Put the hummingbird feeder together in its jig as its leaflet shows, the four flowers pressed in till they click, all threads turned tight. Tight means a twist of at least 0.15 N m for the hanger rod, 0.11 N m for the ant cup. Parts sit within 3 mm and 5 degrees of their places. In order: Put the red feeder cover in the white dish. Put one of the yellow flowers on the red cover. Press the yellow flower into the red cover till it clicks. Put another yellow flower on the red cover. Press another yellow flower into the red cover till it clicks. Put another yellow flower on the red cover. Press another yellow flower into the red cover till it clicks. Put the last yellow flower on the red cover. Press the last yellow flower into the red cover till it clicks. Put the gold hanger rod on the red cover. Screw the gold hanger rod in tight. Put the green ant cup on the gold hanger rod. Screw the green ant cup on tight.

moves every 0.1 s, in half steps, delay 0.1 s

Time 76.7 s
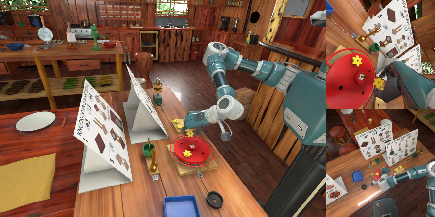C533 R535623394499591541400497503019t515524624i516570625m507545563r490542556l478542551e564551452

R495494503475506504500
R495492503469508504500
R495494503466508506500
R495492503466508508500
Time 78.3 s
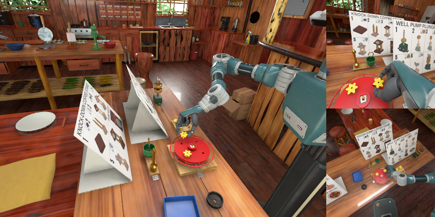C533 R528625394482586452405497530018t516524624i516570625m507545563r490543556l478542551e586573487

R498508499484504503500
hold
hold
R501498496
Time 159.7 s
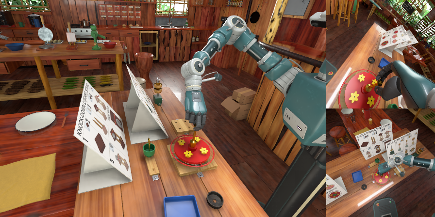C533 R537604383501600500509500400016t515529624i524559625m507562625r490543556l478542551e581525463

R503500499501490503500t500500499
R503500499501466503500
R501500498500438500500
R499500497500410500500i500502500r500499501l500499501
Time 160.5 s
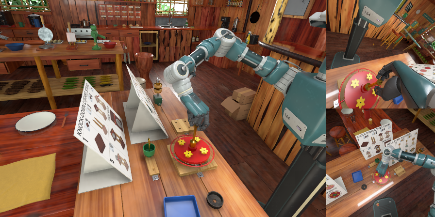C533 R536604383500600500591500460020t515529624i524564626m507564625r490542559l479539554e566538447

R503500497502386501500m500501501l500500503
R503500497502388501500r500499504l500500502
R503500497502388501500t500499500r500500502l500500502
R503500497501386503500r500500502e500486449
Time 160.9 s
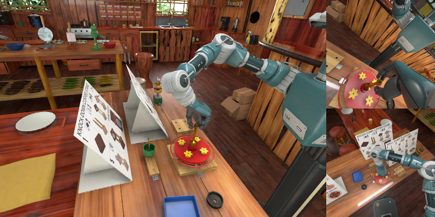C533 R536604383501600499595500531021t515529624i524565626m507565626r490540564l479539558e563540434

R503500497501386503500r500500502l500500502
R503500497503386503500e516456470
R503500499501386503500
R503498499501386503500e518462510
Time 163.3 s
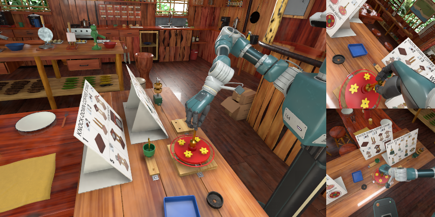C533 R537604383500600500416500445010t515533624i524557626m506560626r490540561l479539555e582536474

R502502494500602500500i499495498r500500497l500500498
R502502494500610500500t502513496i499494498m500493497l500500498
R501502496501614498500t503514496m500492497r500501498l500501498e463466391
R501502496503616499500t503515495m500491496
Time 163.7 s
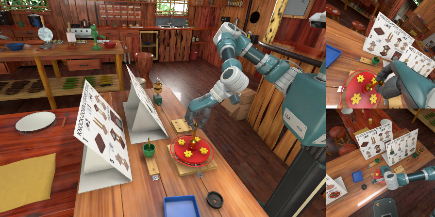C533 R536604383500600499402500518009t513534624i524555625m506560626r491540558l479539553e575531460

R503502497503614499500m499491496r499501499l500501499
R503502497501614498500t504515495r499501499l500501499
R503502499501614498500i498494498
R503500499501614496500e480520432
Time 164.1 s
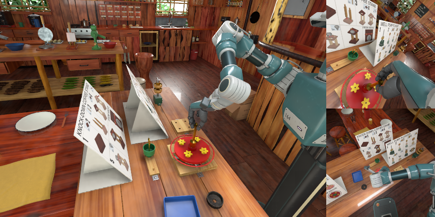C533 R536604383499600499449500586008t514535624i524556626m506560626r490541557l478541552e568529439

R503500499501614496500t504513496r500501499l500501499
R503500499501614498500e479540468
R503500499501614498500
R503500499501614498500
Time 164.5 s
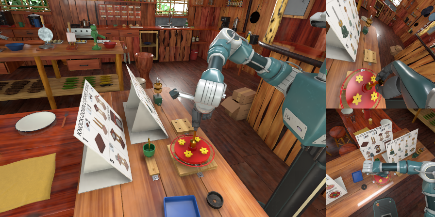C533 R536604383500600500531500595008t515535624i524556626m506560626r490542556l478542551e564534428

R504500499500612500500
R504500499500612500500
R504500499501614498500t502511496r500501500e499512540
R503500499501614498500t501508498i499495498m500493497
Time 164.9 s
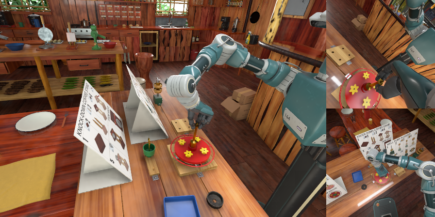C533 R536605383500600500592500539008t515535624i524556626m506559626r490542556l478542551e562540431

R503498499500612500500
R503498497500612500500m500494497
R503496497500614500500t501510497e533480585
R505496497498614499500
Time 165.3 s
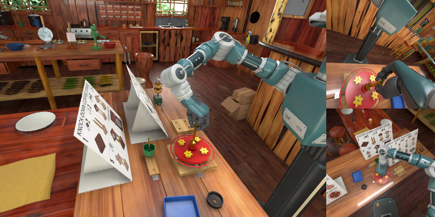C533 R536605383500600501585501448008t515534624i524555625m506559625r490543556l478542551e567538450

R503496497498614499500t502512496
R503496497498608499500t501507498i499498499m500496498e554456565
R504496495500596500500t500501500i500499500m500499500
R504496495499574502500t500499500i500501500m500501500
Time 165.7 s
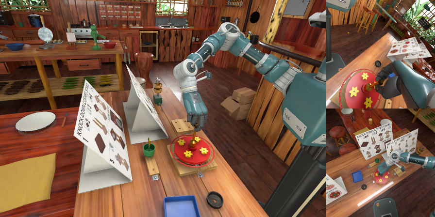C533 R537605383501600501522500402009t515534624i524556625m506560626r490543556l478542551e578529463

R503496497499540502500t500498500i500502500m500501500
Rt501498500i500503500m500502500
Rt501499500i500503500m500503500
Rt501497500i500507500m500504500r500499502l500499502
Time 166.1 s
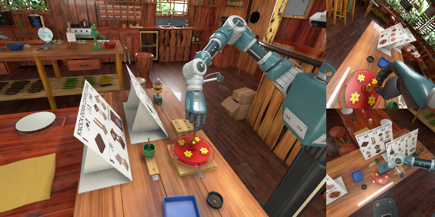C533 R537605383500600500504500400014t515530625i524558625m506561626r490543556l478542551e581525464

Rt500497500r500497504l500499503
Rt500498500r500498506l501498506
R501500498500498500500t500501500r500499504l501499504
R501500498500476500500t500501500
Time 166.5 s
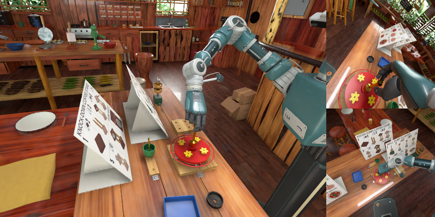C533 R537605383500600500505500400022t515528625i524564625m506565626r490540561l478540555e581525464

R501500498500448500500r500500502l500500502
R501502498502420501500r500500502
R501500498502400501500r500500502
R503500497500388500500r500500502l500500501
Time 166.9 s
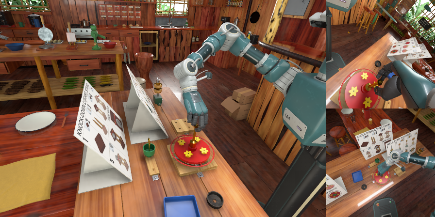C533 R536605383500600501557501418021t515529625i524564625m506565626r490540564l478540558e572535458

R503500497500386500500r500500502l500500501e452534416
R503500499500386500500
R503500497502384501500
R503502497502384501500l501499501
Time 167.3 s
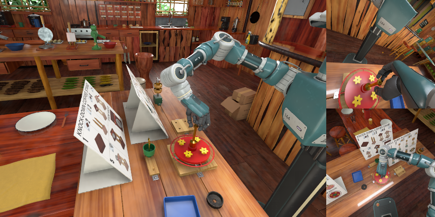C533 R536605383500600499597500478021t515529625i524564625m506565626r490540566l478540559e565540446

R503500497502386501500e489498425
R503500497501386503500
R503500497501386503500e504478451
R503500497503384503500e513462460
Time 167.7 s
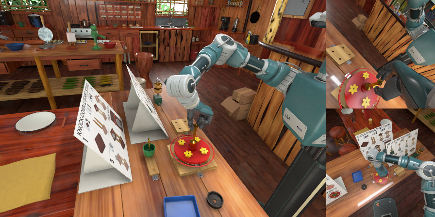C533 R536605383500600499581500559021t515529625i524564625m506565626r490540566l479539560e562540431

R503498497503384503500
R503498497501386503500e514468503
R501498498499386502500
R501498498499386502500
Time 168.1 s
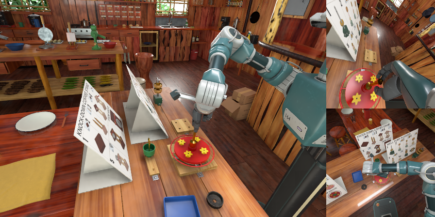C533 R536605383500600500508500600021t515529625i524564625m506565626r490540566l479539560e565533427

R503500499502386501500e517476550
R504498499501388503500
R504498499499388502500
R503498499500386500500e521514600
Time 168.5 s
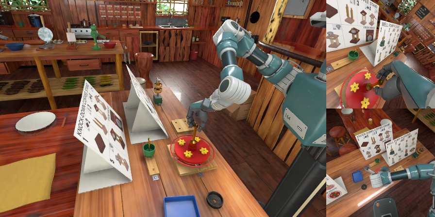C533 R536605383500600500431500572021t515529625i524564625m506565626r490540566l479539560e569528438

R503498499500386500500
R503500499499386502500
R503498499499388502500t500502500i499498500m500497500
R503498499499396502500t500506500i499495500m500494500e537536590
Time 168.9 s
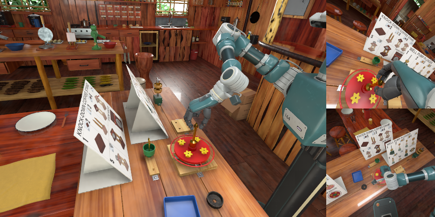C533 R537605383500600501400500495021t515529625i524564625m506565626r490540566l479539560e575532460

R500500500498408499500e535524566
R499500497498430499500t500505500i500495500m500494499
R499498497497466501500t499500500i500495500m500499499
Ri500494500
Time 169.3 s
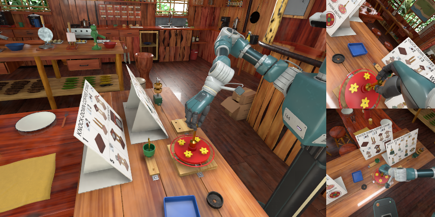C533 R537605383500600501421500439012t516532625i524559626m506559626r490540566l479539560e581537474

R503500499498500499500t499506498i500499499m500498499
R503500499t500512496i499498498m500495498r500500499l500500499e504496501
Rt501515496i499497498m500493498r500500497l500500497
Rt501513497l501500497
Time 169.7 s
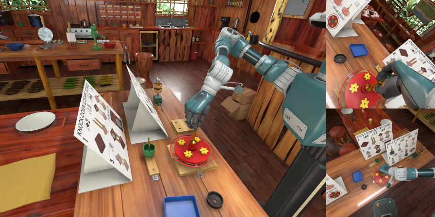C533 R537605383500600500421500438011t515533624i524558625m506559625r490540565l479539559e582538475

Ri499495499r500500497
R501500498500518500500t501513496r500500497l501501498e494504494
R501500496501554498500i499495498l500500498
R501500496501586498500m499493497r500500497l500500498
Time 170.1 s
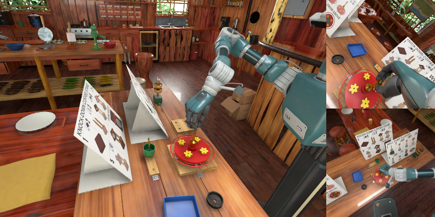C533 R537605383500600500415500447010t515533625i524558626m506559626r490540562l479540556e582537474

R501500496502604501500t501513496i499494498m499492497r500500497l500500498
R501500496502612501500t502515495i499494498m500492496l500501498
R501502496501614498500t502516495m500491496r500501498l500501498
R501502498501614498500r500501498l500501498
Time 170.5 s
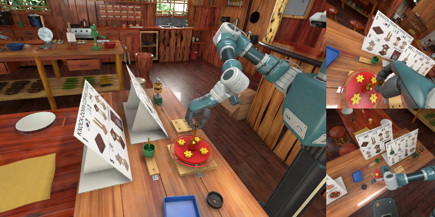C533 R536605383500600499405501531009t515534625i524557625m506559626r490540558l479540553e572530454

R501500498503614499500e471492398
R501500498503614499500
R503502499503614499500r499501499l500501499
R503502499501616498500
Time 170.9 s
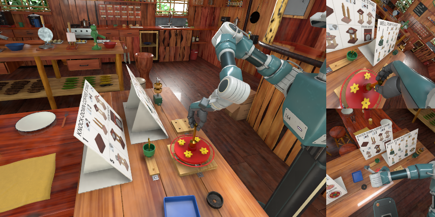C533 R536605383500600500451500587009t515534625i524557625m506559626r490541557l478541551e568530439

R503500499501616498500
R503500499501614498500t503515495r500502499
R503500499501614498500
R504500499501614498500
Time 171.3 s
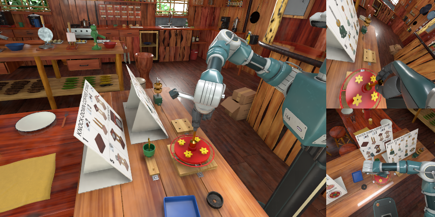C533 R536605383499600500534500594009t515535624i524557625m506559626r490543556l478542551e564536428

R504500501499612497500
R504500501498612499500
R504500501500614500500
R504498499501614498500e506504557
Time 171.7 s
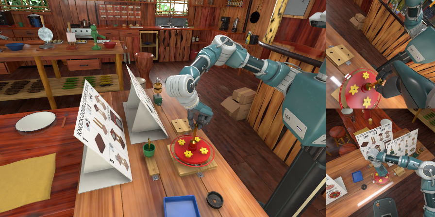C533 R536605383500600500596500527008t516535624i524558625m506558626r490543556l478542551e562542434

R504498499501614498500
R503498497500614500500
R503496499500614500500
R503496497499614502500t501513496i498493498e543472586
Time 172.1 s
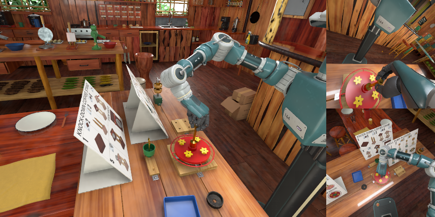C533 R536605383500600501589500454007t516535624i524558625m506558625r490543556l478542551e565541446

R503496497499614502500
R504494495497608501500t501507498i499496499m500495498
R504494495497596501500t500501500i501500500m500499500
R504496495497570501500t500499500i500501500m500501500e544452521
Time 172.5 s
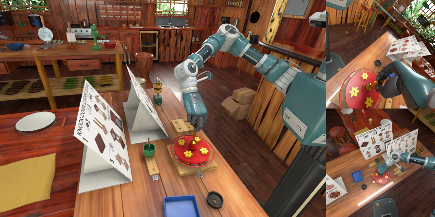C533 R537605383501600501527501404008t516535624i524557625m506558626r490543556l478542551e575533463

R503496497499534502500t501499500i500502500m500502500
Rt501499499i500503499m500502499
R501498498499500502500t501500499i500503499m500503499
Rt500497499i500505500m500505499r500499502l500499501
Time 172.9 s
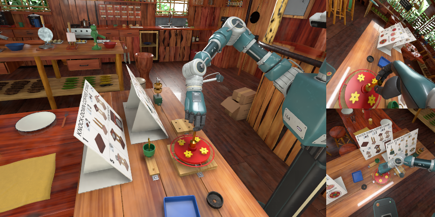C533 R537605383501600500504500400014t516531625i524560625m506560626r490543556l478542551e581526465

Rt499497500m500504500r500498506l501498505
R503500497502492501500t499495500i500505501m500505500l500499504
R503500497502472501500t499491500i500509500m500509500r500499503l500499503
R503500499500450500500t499492500i500510500m500509500r500498503l500499504
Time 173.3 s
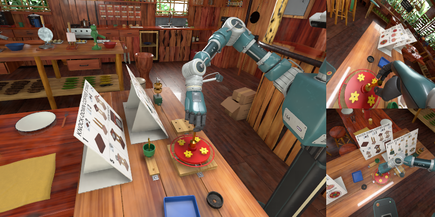C533 R537605383500600500509500400024t516527624i524565625m506566625r490541561l478540555e581527465

R501502498500428500500t500494500r500498503l501499504
R501502498500412500500r500499503l501500504
R503500497502402501500r500500502
R503500497502396501500
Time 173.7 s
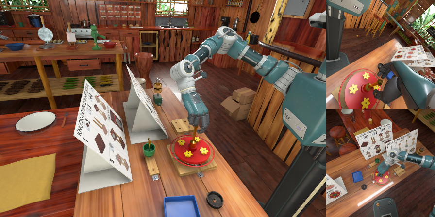C533 R536605383500600500561500421039t515520624i524574625m506574625r490539564l479539559e573536460

R503500497500392500500r500501501
R503500499500392500500r500501501e466518413
R504500499502394501500
R505500497504394501500
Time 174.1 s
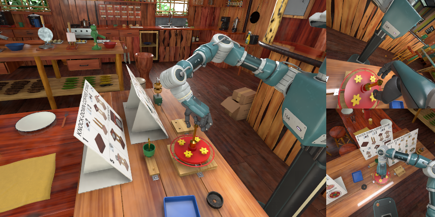C533 R537605383500600499600500498040t515519624i524574625m506574625r490540566l479539560e563542440

R503500497501392503500
R503500499501392503500e498488449
R503500499501392503500e510464453
R503500497503394503500
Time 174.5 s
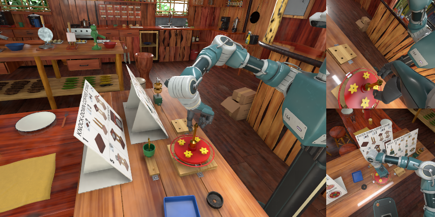C533 R537605383500600499578500563040t515519624i524574625m506574625r490540566l479539560e562541431

R503498497503394503500e515462482
R501498498501392503500e522450492
R503498499500392500500
R503500499500394500500e520468530
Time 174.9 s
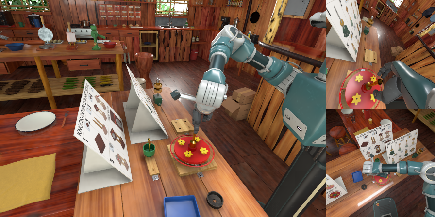C533 R537605383500600500509500600040t515519624i524574625m506574625r490540566l479539560e566532427

R500500500499394502500
R502498501501394503500e512492565
R504498499501394503500
R503498499497396501500
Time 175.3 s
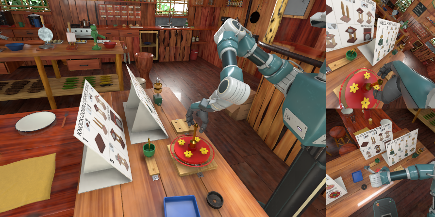C533 R537605383500600500435500576040t515519624i524574625m506574625r490540566l479539560e569527437

R503500499496396501500
R501502503483398501500
R498506506463404496500e552566654
R497508508452416492500
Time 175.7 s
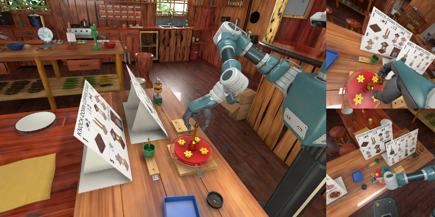C533 R537606383503600492400504508040t515519624i524574625m506574625r490540566l479539560e575531459

R497508508456432494500
R497506503462444494500
R496512501466452493500
R496536501472466495500
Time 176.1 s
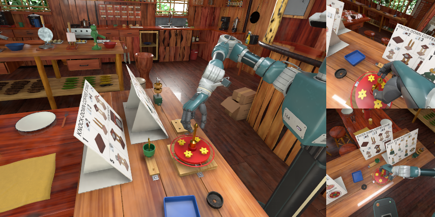C533 R537607383519593468409504458040t515519624i524574625m506574625r490540566l479539560e585546482

R495562503482480498500e501556515
R498574499490490499500
R501572498
R503558499
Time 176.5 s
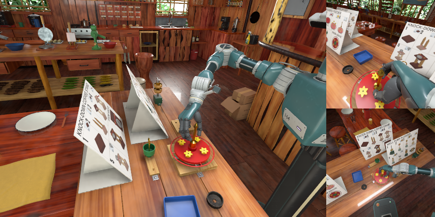C533 R537620383526588461416500445040t515519624i524574625m506574625r490540566l479539560e585558486

R503542499
R503522497
hold
hold
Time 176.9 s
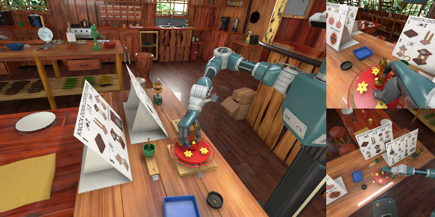C533 R537628383526588461416500445040t515519624i524574625m506574625r490540566l479539560e584563485

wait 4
Rt500503500i500497500m500497500
R503498497t500505500i500495500m500495500
Rm500495500
R503498497502502501500t500504500i500495500m500495500
Rt500504500i500495500m500495500
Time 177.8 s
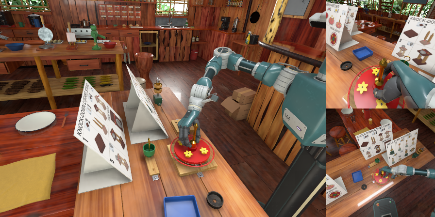C533 R537628383526588461416500445032t515523624i524570625m506570625r490540566l479539560e584563485

R503500497501502498500i500495500m500495500
Rt500504500i500495500m500498500
R503500499500502500500t500504500i499495500m500501500
R503500499500504500500t500501500i499500500m500501500
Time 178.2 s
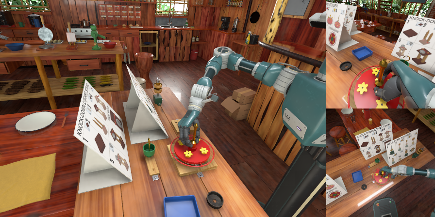C533 R537627383526588461415501447024t515527624i524565626m506566626r490540566l479539560e584562485

Rt501512497i499494498m500492497r500500499l500500499
R503500499500504500500t502522492i498488495m499487495r500500497l500500497
R503500499500506500500t502521493i498488496
R504500499502520501500t502523492i498487496m499488496r500500497
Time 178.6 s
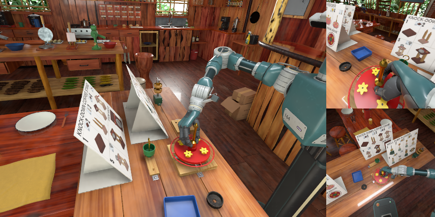C533 R537628383525588460414501449020t515529624i524564625m506565625r490540565l479539559e584562485

R507500498502534501500t502524491m500488495r500500497l501501498
R509502499500548500500t502526490i498486495m500487495l501501498e508538509
R509502499500560500500t503527489i497486495m500485494r500500497l501501498
R507502498500566500500t504530487i497484494m499483493r500500497l500500498
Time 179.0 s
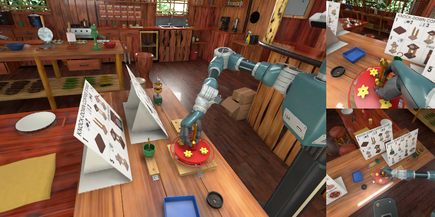C533 R537628383515589456405501470019t515530624i524563625m506565625r490540561l479540556e585565487

R507502498500566500500t504532486i497483493m499482492l500500498
R507500498500566500500r500501497l500500498
R506500496500566500500l500501498
R506502496500556500500t506531486
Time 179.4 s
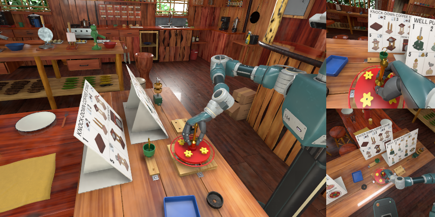C533 R537627383492589454402500517018t514531623i525563625m505565625r490541558l479540553e580573482

R505502497500546500500
R505502497501542498500t509531486i496483493r499501499l500501499
R505502497501542498500
R505502497500540500500e471506448
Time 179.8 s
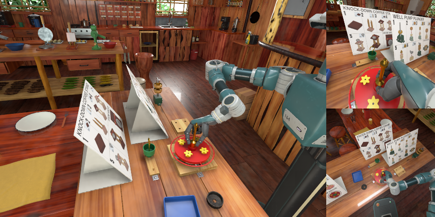C533 R537627383474588461416500555018t510532623i525563625m505565625r490542556l478542551e570578468

R506502496500540500500e468484443
R504504495501536498500t513530487i496482493r500501500e470472444
R504504495503528499500e477474456
R503502497502516501500
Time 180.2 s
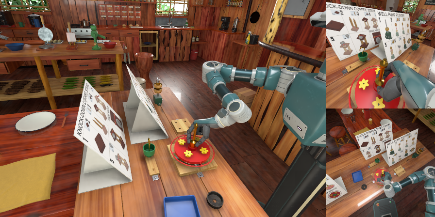C533 R538627383465588469434500575017t509533622i525563625m506566625r490542556l478542551e564573458

Rt515529487i496481492m500481491
R503504499
Rt517530487
Rt513523492i496485495m498485494
R501498498t504508498i498495498m499495498e499486497
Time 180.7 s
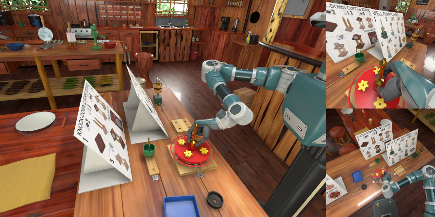C533 R538627383463588471437500578017t510532622i526563625m508566626r490543556l478542551e564573457

R501492496t499500500i500501500m499500500e497478495
R501488496500502500500t499499500m500501500e497474497
R501482496t500499500i500501500m500502500e499472497
R503472497t501499500i500502500m500502500e500460500
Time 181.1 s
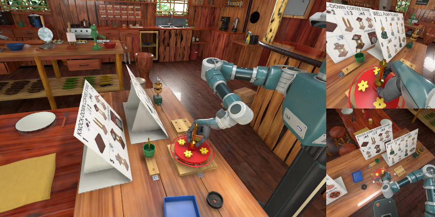C533 R537626383463588471438500578021t508530623i526565626m507567626r490543556l478542551e563568456

R503460497t502495500i500505500m500506500r500499501l500499501e502440501
R503442499t505487501i499511500m500510499r500497503l500500503e508426503
R503424499t505495501i499502500m500502499r500498506l500499504e513426506
R503410497t504494501i499505500m500503500r500499504l501498506e520414509
